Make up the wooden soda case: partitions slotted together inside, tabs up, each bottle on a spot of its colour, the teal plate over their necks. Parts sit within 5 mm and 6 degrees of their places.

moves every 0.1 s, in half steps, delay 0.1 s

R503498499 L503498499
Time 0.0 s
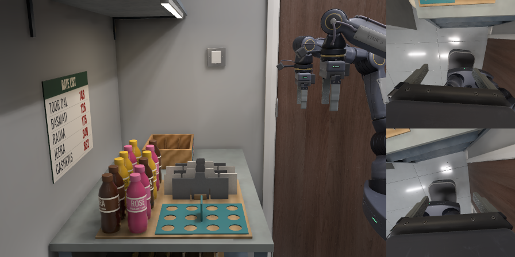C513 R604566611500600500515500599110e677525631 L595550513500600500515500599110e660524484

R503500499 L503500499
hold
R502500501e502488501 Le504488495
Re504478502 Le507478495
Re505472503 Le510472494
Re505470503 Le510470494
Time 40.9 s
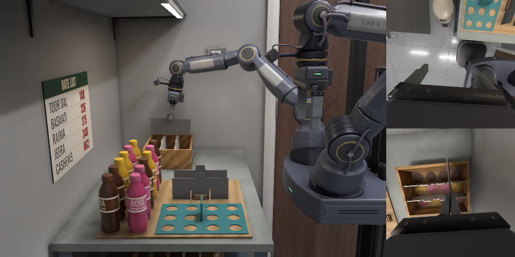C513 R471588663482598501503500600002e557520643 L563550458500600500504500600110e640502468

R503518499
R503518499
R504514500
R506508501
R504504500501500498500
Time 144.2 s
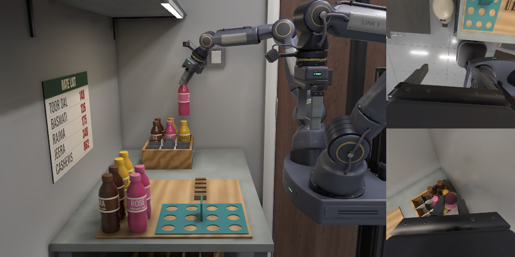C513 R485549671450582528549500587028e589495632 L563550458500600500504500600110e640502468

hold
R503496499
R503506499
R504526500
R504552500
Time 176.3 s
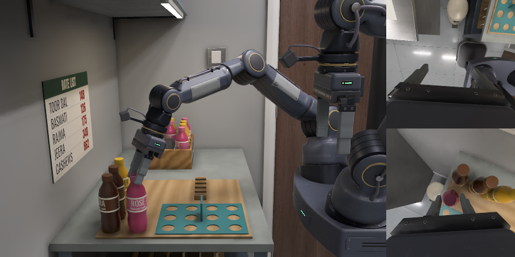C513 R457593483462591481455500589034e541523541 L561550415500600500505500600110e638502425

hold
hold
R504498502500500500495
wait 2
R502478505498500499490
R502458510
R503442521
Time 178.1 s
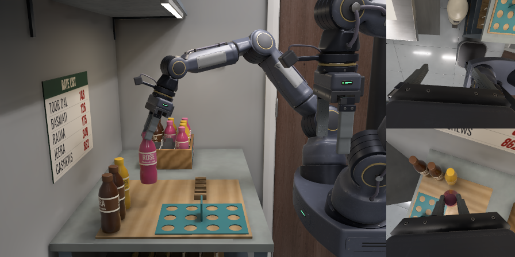C513 R461573532460591486467500595028e555506571 L561550415500600500505500600110e638502425

R509474618500530500500
R511474619500530500500
R511474619500530500500
R511476619500530500500
R508474620500530500500
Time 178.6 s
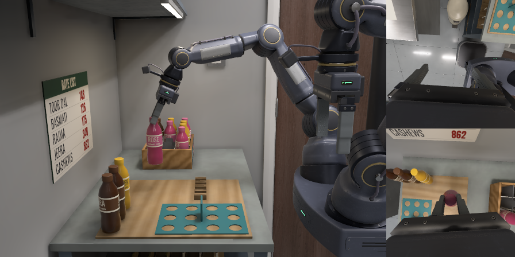C513 R463567562458591497493500600028e564502580 L561550415500600500505500600110e638502425

R510474621500530500500
R510474616500530500500
R509472618502530501500
R511474619502530501500
R512474617501530503500
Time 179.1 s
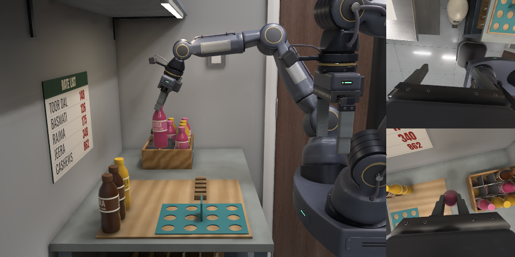C513 R465561593459591509520500598028e567502585 L561550415500600500505500600110e638502425

R512474617499530502500
R510472616500528500500
R510474616500528500500
R510476612502526501500
R510478612502522501500
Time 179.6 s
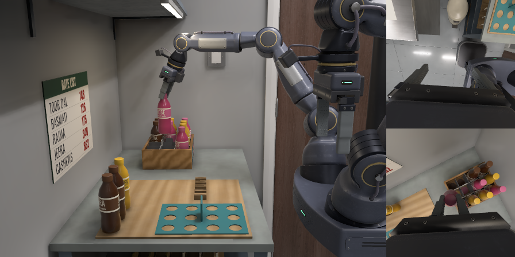C513 R468555623462591518544500590028e565506590 L561550415500600500505500600110e638502425

R509492591502514501500
R508512571500508500500
R505538545500504500500
R505556527
R504558511
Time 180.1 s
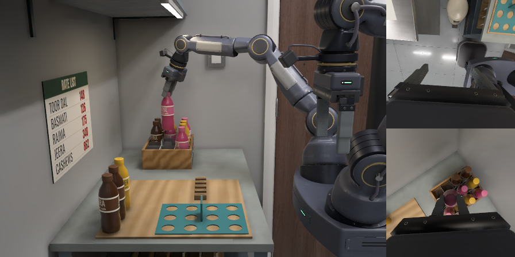C513 R469561640464591521551500586028e562511596 L561550415500600500505500600110e638502425

R505544504
R503522499
R503506499
hold
hold
hold
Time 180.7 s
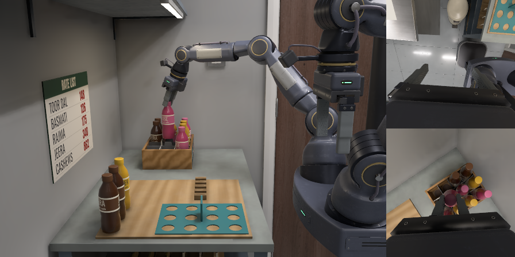C513 R469568641464591521551500586028e562511597 L561550415500600500505500600110e638502425

hold
R502496496
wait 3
R504512497
R504528497
R504542497
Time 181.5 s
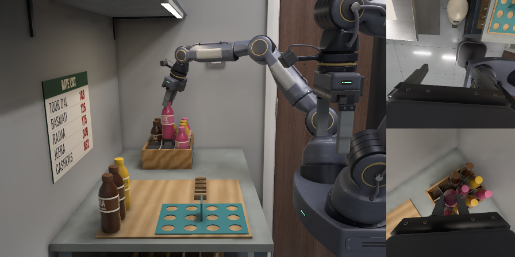C513 R469570640464591521551500586028e562511597 L561550415500600500505500600110e638502425

R503546499
R503556499
R504562500
R504560500
R503550499
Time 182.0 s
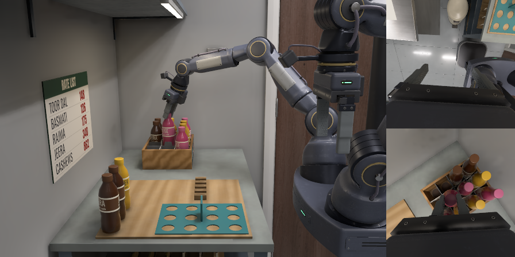C513 R469584640464591521551500586028e561513598 L561550415500600500505500600110e638502425

R503538499
R503528499501500498517
R503512499
R502502496500500500500
hold
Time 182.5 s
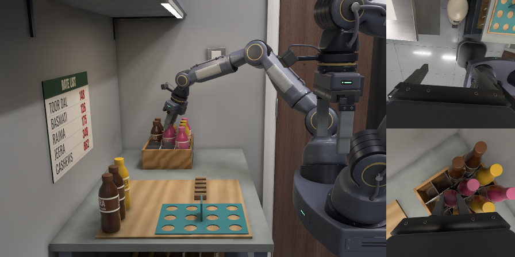C513 R469592640464591522551499586037e559515598 L561550415500600500505500600110e638502425

R503500499
hold
hold
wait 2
R501472498
R501448494
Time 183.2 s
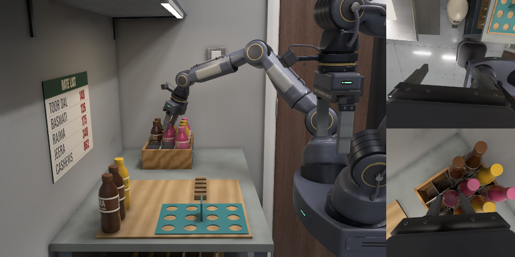C513 R469591640464591521551500586045e559515598 L561550415500600500505500600110e638502425

R497436479e514484494
R493446461500498500500e511484487
R486464433500494500500
R481480408500488500500
R477492388500482500500
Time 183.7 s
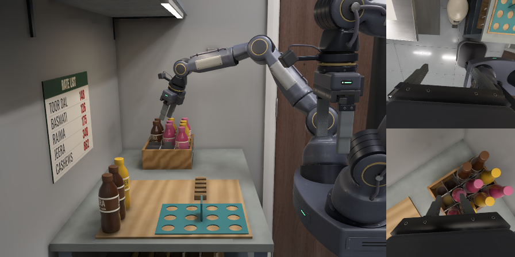C513 R466580627463591520547500588045e561510594 L561550415500600500505500600110e638502425

R473494382500478500500
R475496383500476500500
R474496380500474500500
R474496380500474500500
R472496379499474502500
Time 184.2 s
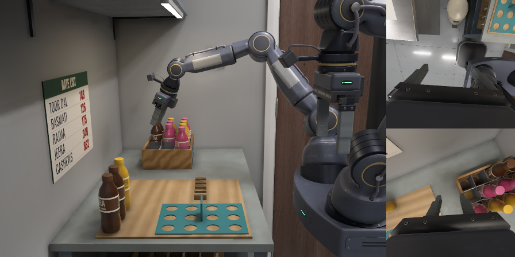C513 R459579597460591512528499596045e558508585 L561550415500600500505500600110e638502425

R474496380499474502500
R474496380500474500500
R473494382500474500500
R475496383500476500500
R473496382497474501500
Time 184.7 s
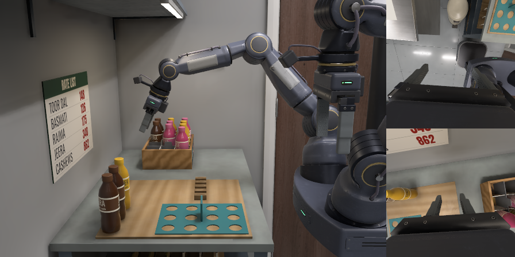C513 R451578567458591503506499600045e552510576 L561550415500600500505500600110e638502425

R474496380497474501500
R475496383500474500500
R474494380500476500500
R474496385500478500500
R476498390499480502500
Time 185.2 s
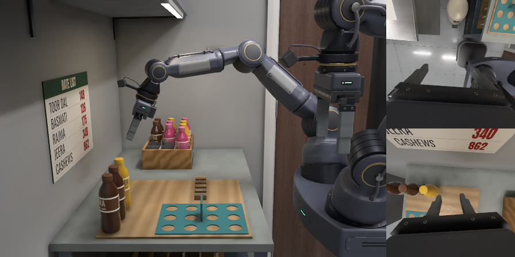C513 R444578536459591493484500599045e542518563 L561550415500600500505500600110e638502425

R480506405499486502500
R483516425
R492528454500498500500
R497532479
R500520496
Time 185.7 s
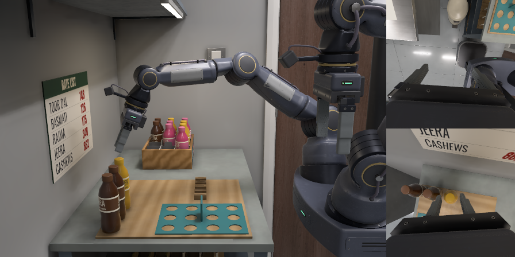C513 R440583519459591491477500597045e537525553 L561550415500600500505500600110e638502425

R502506501
hold
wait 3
R502500505
hold
hold
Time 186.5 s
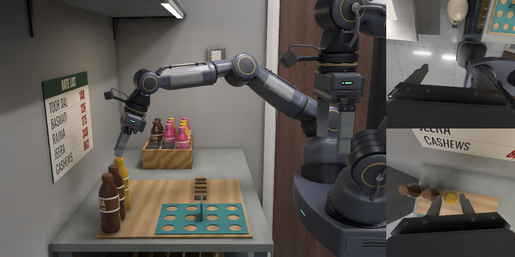C513 R440584519459591491477500597045e537526553 L561550415500600500505500600110e638502425

hold
R502516501
R502534501
R504544502
R502534501
R502520501
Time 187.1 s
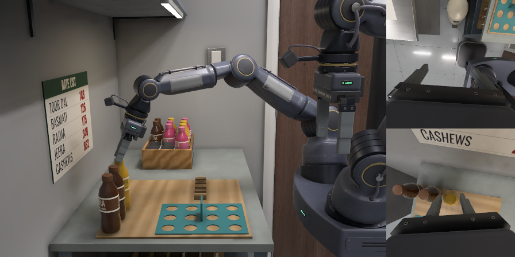C513 R440591519459591491477500597045e536527553 L561550415500600500505500600110e638502425

hold
hold
R504498502499500502479
hold
hold
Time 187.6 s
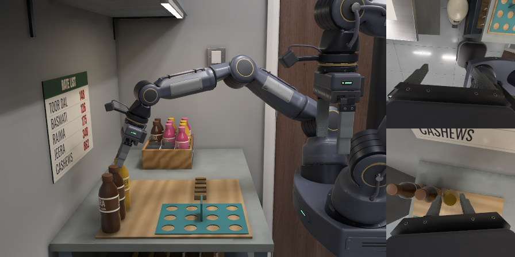C513 R440593519459591490477500597044e536527554 L561550415500600500505500600110e638502425

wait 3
R502498501500500500494
hold
hold
R502478505498500499490
R501460507
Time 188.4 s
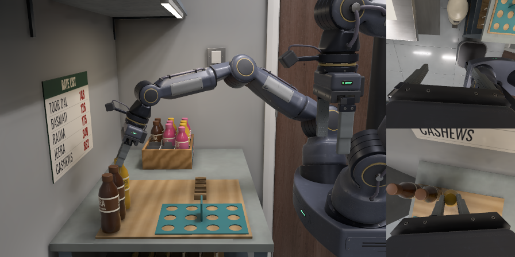C513 R440592519459591490477500597028e536527554 L561550415500600500505500600110e638502425

R497446519
R495448533
R491456564500504500500
R487468590500508500500
R486474609501516503500
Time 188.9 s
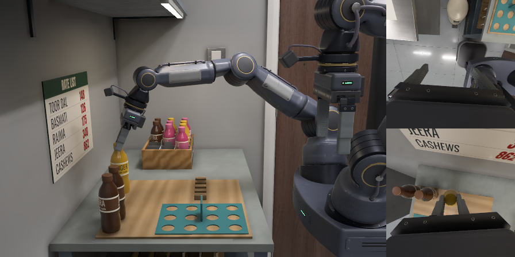C513 R437581531459591491480500598028e537525559 L561550415500600500505500600110e638502425

R490476611501520503500
R497474615500522500500
R503476613500522500500
R507476613500522500500
R513474614501524503500e516488548
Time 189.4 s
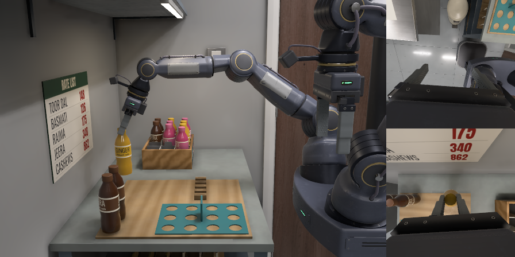C513 R436576560458591499498500600028e539523569 L561550415500600500505500600110e638502425

R521474611500524500500e521486548
R528474610500524500500
R533474610500524500500
R539476606500524500500
R545476603500522500500
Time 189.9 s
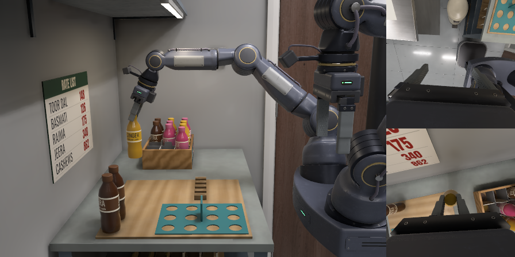C513 R443570587459591508519500598028e546518581 L561550415500600500505500600110e638502425

R552476603500522500500
R556476599502522501500
R560476596502522501500
R563476589500520500500
R568480585500518500500
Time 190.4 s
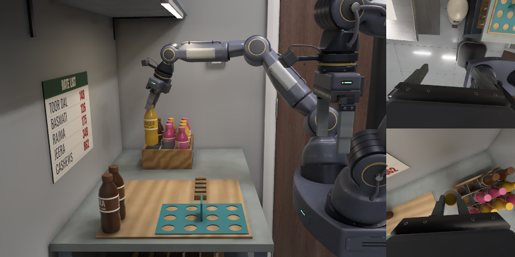C513 R457565612461591516538500593028e558510589 L561550415500600500505500600110e638502425

R562490573500512500500
R549502555500506500500
R531516533
R520524519
R511518505
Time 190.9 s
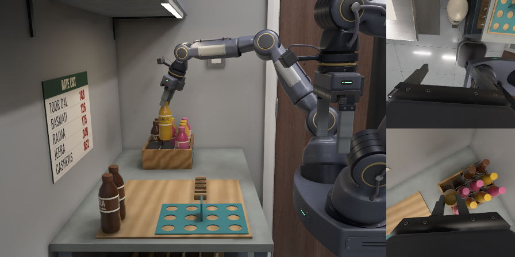C513 R468567625462591518543500590028e566507593 L561550415500600500505500600110e638502425

hold
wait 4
R501498498
hold
R502496496
hold
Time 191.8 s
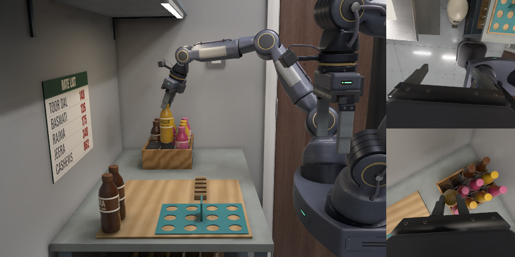C513 R468568625462591518543500590028e566507593 L561550415500600500505500600110e638502425

R503496499
hold
R503506499
R504520495
R506534496
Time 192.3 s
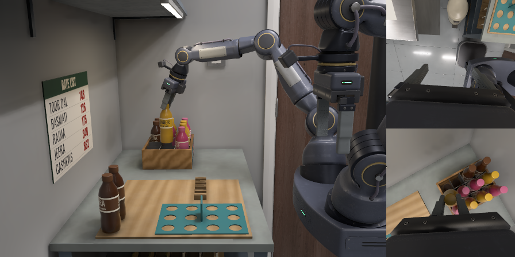C513 R468570625462591518543500590028e566507593 L561550415500600500505500600110e638502425

R505542498
R503550499
R503562499
R503564499
R504558500
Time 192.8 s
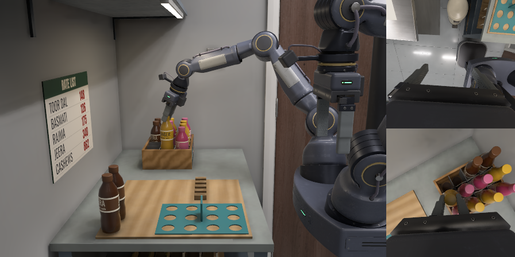C513 R469584624462591518543500590028e564509594 L561550415500600500505500600110e638502425

R503544499
R503532499
R503518499500500500517
R503508499
hold
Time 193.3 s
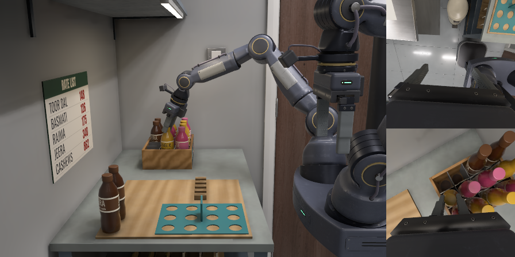C513 R469593624462591518543500590034e562510595 L561550415500600500505500600110e638502425

hold
hold
hold
hold
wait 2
R501474498
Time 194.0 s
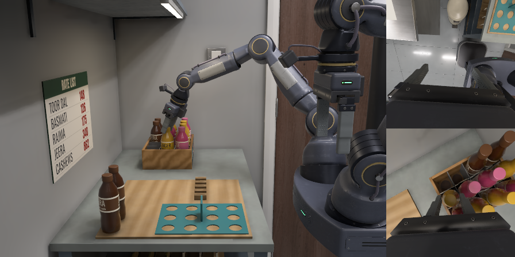C513 R469592624462591518543500590045e562511595 L561550415500600500505500600110e638502425

R501448494
R497438479
R493446459500498500500
R485464430502494501500
R480480405501488503500
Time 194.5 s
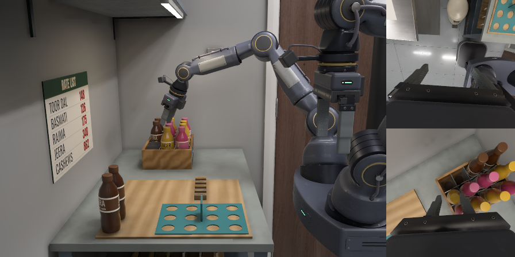C513 R467581619462591518542500591045e564507591 L561550415500600500505500600110e638502425

R476490386500482504500
R476494381502478505500
R473496378502474505500
R473496378502474505500
R474496380501474507500
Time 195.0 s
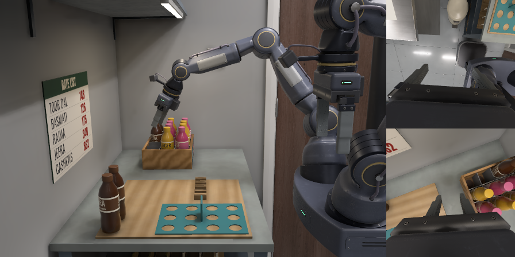C513 R460579590456589512525500597045e561505583 L561550415500600500505500600110e638502425

R474494380501474507500e481506475
R474494380499474506500
R473496378499474506500
R474496380499474506500
R473496378499474506500
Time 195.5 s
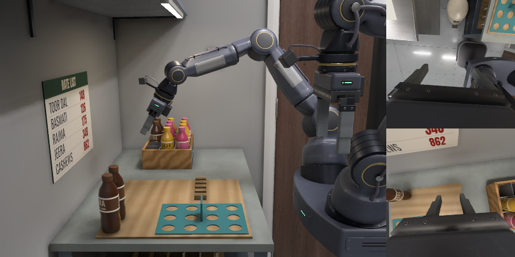C513 R453579559449586502503500600045e555507575 L561550415500600500505500600110e638502425

R473494382499474506500
R474494380499474506500
R475494383499476506500
R474496380499474506500
R473496378497476505500
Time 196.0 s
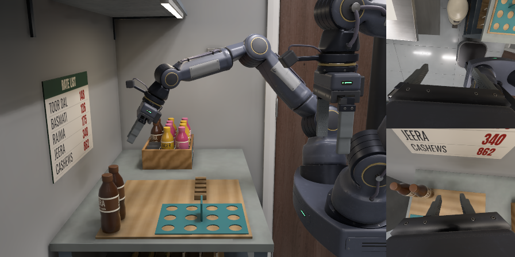C513 R445578528446584490481500598045e546513563 L561550415500600500505500600110e638502425

R475498383498480504500
R479506403498486504500
R484516428
R492528458
R498532477
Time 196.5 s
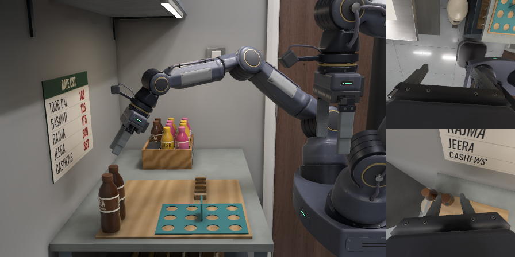C513 R439580503446582482468500595045e539523550 L561550415500600500505500600110e638502425

R500522496
hold
hold
hold
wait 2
R503498504
